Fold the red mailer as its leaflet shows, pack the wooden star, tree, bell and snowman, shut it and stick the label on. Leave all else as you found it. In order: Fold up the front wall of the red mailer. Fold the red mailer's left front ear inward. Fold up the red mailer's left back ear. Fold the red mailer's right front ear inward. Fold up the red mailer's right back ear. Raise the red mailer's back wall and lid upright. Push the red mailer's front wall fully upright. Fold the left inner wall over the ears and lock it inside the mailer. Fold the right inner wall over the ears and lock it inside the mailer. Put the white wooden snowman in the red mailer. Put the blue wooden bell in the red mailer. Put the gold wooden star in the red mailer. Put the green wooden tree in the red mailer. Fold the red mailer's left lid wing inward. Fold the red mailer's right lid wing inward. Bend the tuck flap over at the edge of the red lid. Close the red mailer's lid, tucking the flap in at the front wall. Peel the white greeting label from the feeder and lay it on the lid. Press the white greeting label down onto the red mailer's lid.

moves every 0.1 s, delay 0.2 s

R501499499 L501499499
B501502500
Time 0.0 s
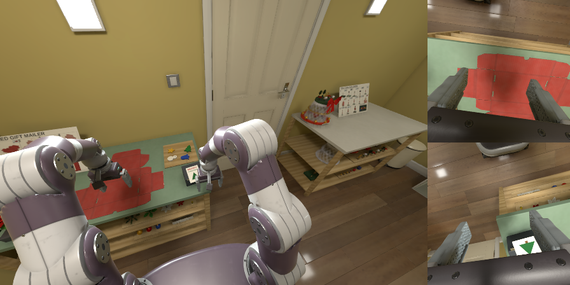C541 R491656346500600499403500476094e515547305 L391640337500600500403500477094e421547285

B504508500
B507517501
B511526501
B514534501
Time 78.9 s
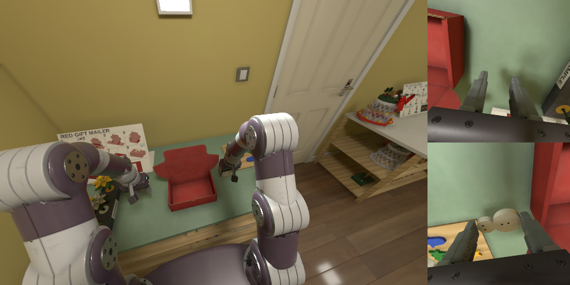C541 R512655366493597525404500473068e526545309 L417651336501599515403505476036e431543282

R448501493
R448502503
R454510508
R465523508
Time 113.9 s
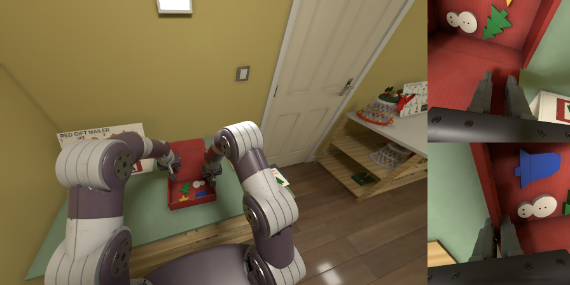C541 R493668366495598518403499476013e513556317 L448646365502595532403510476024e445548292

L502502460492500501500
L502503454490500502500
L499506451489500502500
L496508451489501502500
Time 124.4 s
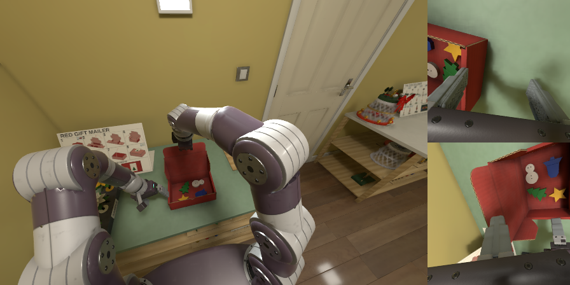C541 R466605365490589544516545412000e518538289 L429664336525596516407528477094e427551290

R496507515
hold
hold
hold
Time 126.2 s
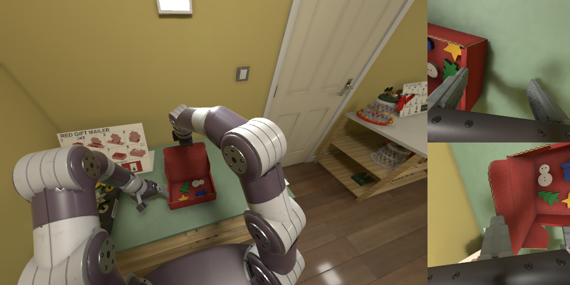C541 R465609374489589545521546414000e513541296 L429664336526595516407529477094e427551291

R505514484
R505516481
R506517480
R505521480
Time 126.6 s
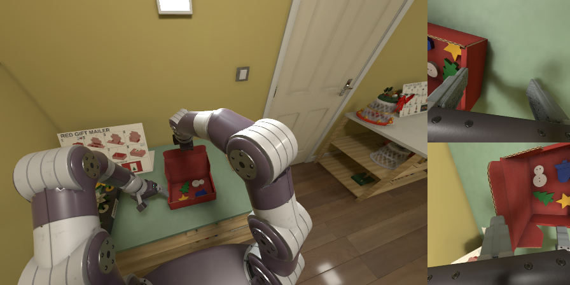C541 R466610368489588546521548415000e515539293 L429664336525595517407529477094e427551291

R505523481
R504525485
R503528488
R502530493
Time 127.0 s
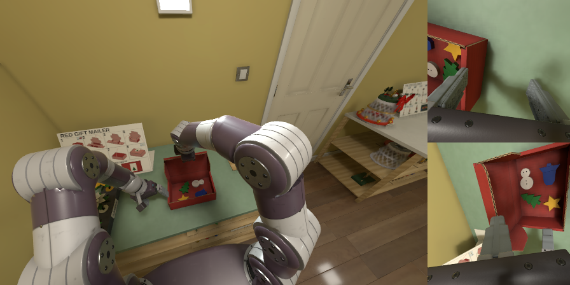C541 R468616359489589545521546414000e518538288 L429664336526595516407529477094e427551291

R501527497
R501509499
R500487501
R499473506
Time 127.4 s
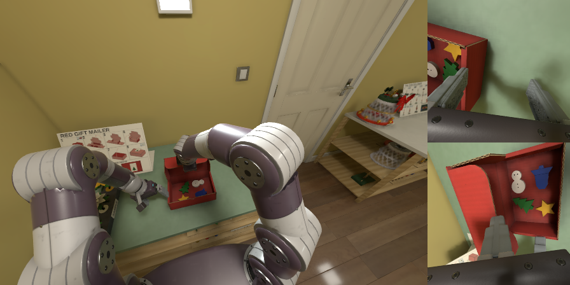C541 R469627356489589544522546414000e516539288 L429664336526595516407529477094e427551290

R498468512
R496470517500500500500
R496474518
R498484512
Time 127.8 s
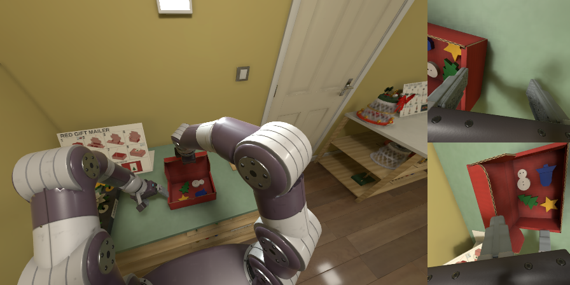C541 R468616360489589544521545413000e518538287 L429664336526595516407529477094e427551290

R499494505
hold
hold
hold
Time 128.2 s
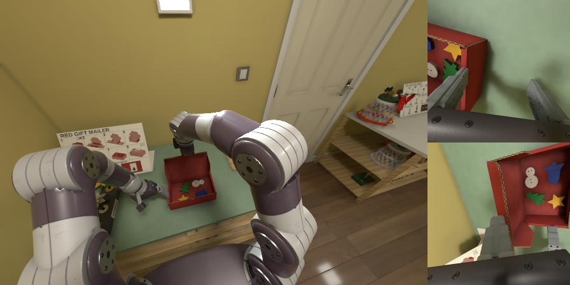C541 R467610364489589544521545413000e517538289 L429664335526595516407529477094e427551290

hold
hold
R500500500
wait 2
R498504511500500500540
R495507522500500500540
R493509528500500500537
R494510524
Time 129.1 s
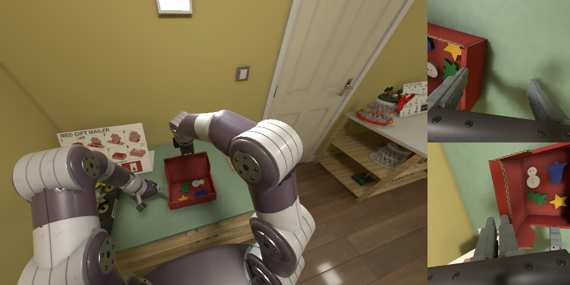C541 R466612367489589544521545414025e516539290 L429664336526595516407529477094e427551291

R499512507
R503515490
R505517482
R505521481
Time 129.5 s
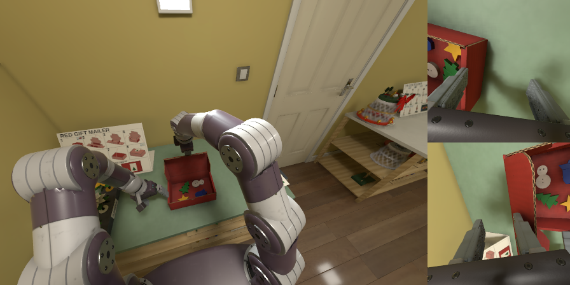C541 R465616373490589544521545413046e512542297 L429664335526595516407529477094e427551290

R505523482498500500500
R504524482497500500500
R505523480495500499500
R505523478494500498500
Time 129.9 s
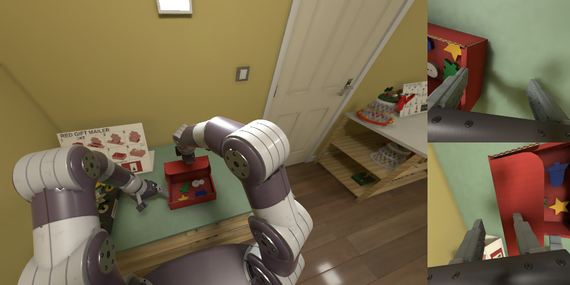C541 R467624365489590543521544413046e514541294 L429664336526595516407529477094e427551291

R505524479493500498500
R504524481493500498500
R504520484493500498500
R504518487494500498500
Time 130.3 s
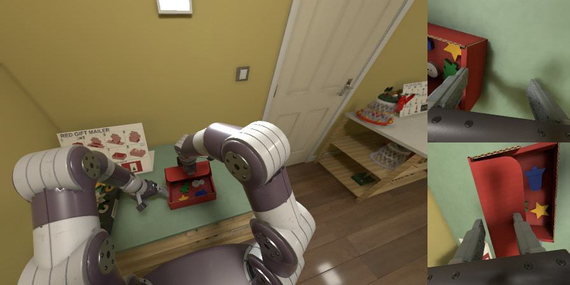C541 R469633356491593535522536410046e513541293 L429664336526595516407529477094e427551291

R503518489494500499500
R503518490495500499500
R502512494497501499497
R501506498498501500508
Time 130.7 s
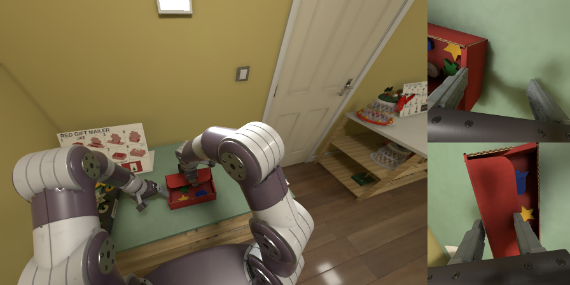C541 R470640350493596528523528407047e512542294 L429664336526595516407529477094e427551291

R500502500499500500500
R500501501
hold
hold
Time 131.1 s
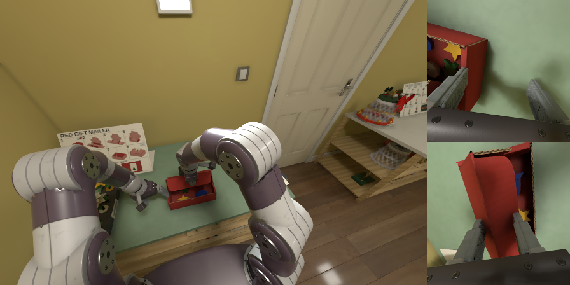C541 R471642349494596526523526406046e511543295 L429664336526595516407529477094e427551290

R501509498497500500500
R502516496495500499500
R502520495494500498490
R501520495494500499500
R501518495496500499507
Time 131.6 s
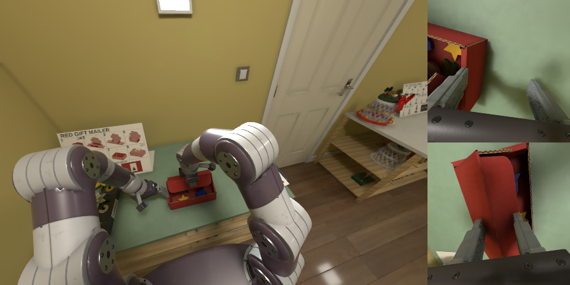C541 R471644348494597523523523406046e510544296 L429664336526595516407529477094e427551291

R502517494
R502517494
R502516493498501500500
R503517487495500499500
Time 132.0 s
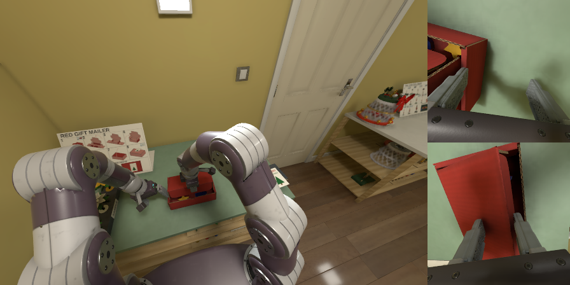C541 R472651345496598518524518405047e508546299 L429664336526595516407529477094e427551291

R505519482492500499500
R504518485
R502515494497501499500
R500509499
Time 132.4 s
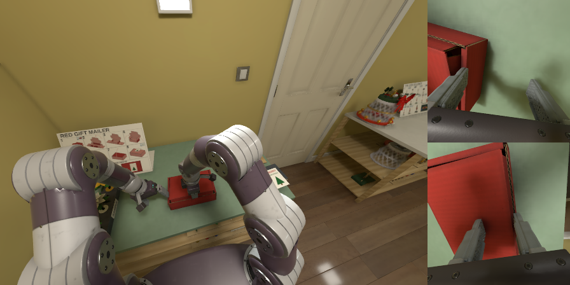C541 R473659339497599512524512404046e505549300 L429664335526595516407529477094e427551290

R500504500499500500500
hold
hold
R500501500 L501507498
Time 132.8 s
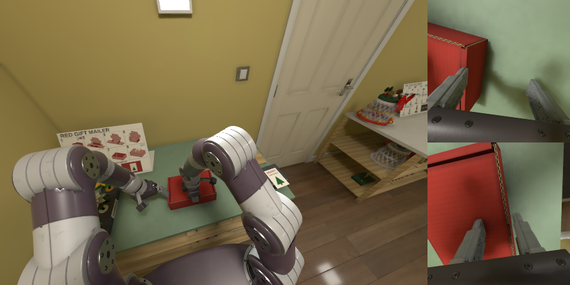C541 R473662339497599510523511403046e504550302 L429664336526595516407529477094e427551290

R500496500e498494502 L501502498e503497504
R500488500e498486502 L500494498e503489504
R500479500e499479501 L500484499e502480503
R501475499e500476500 L501477499e502476501
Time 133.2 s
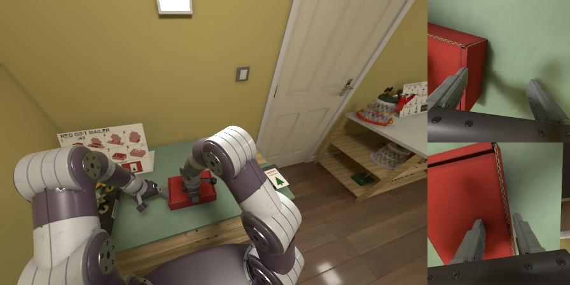C541 R473663338498599510523510403046e504551301 L429665335525596515407528477094e427552290

R501476498e499476501 L501476498e501476501
R500482499e499482501 L501482499e500482501
R500491500e499491501 L501491500e500492500
Le500499500
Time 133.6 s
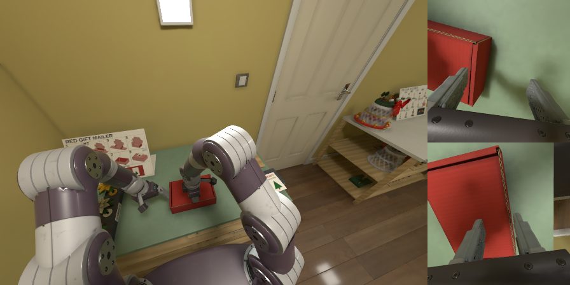C541 R473663338497599510523510403046e504551302 L429666335523596515406526477093e428553291

hold
hold
R513491508503500499494 L506496508498500504500
R526483517506500498500 L512492518496500508500
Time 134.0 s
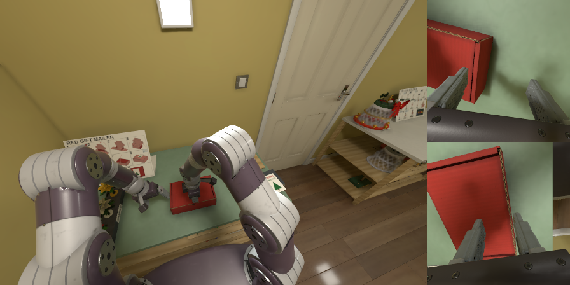C541 R473663338498599510523510403046e504550302 L430667335523596515406526477093e428552291

R535477524509500498500 L517491524495501509500
R540477526510500497500 L517491524496501509500
R545485526510500497500 L516491523496500509500
R548495526510500497500 L514492521496500509500
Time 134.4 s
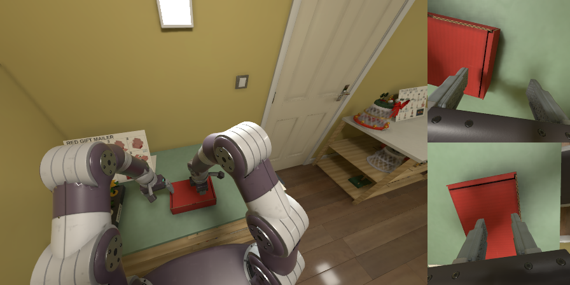C541 R486655347500598521524520405040e512545299 L435663344511599509404513477093e435552295

R550501522509500497500 L509495513497500506500
R551503518508499499500
R551505510506497501500 L500499499
R551507502505496503500
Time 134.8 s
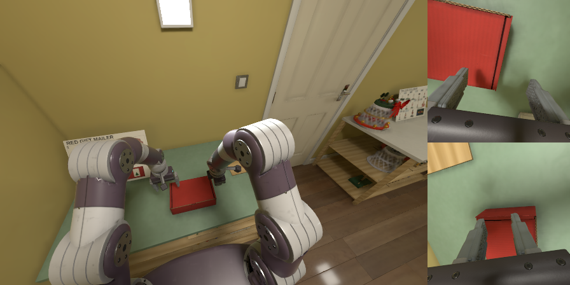C541 R504654356502595531525530408040e519544299 L439661350502600504403503477093e440554298

R551510496503494505500 L500499499
R550511491503493507500
R548512489506493508500
R546510486509494509500
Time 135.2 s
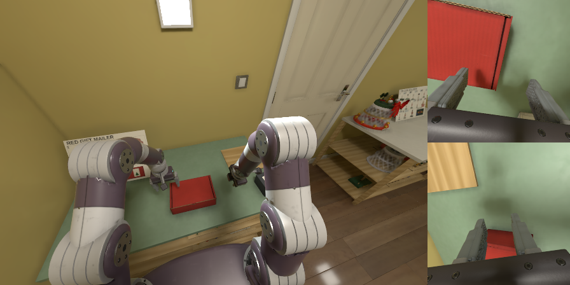C541 R525658357493593536530537412040e530543303 L439661350502600504403503477093e440554299

R543509478513496508500e541513493 Le500499500
R539509470515499506500
R537509466516501505500
R537509467516501505500
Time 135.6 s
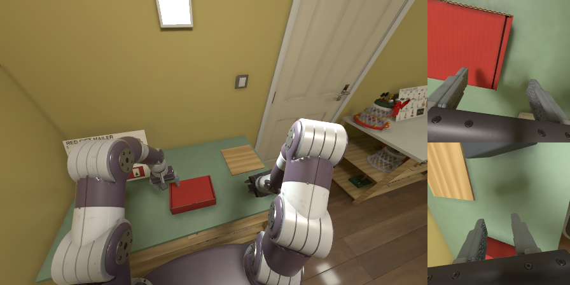C541 R543663349478585549530553421040e547546304 L439661350502600504403503476093e440553298

R538510468516501505500
R539510471517501505500
R541509480518501506500
R544508491518501507500
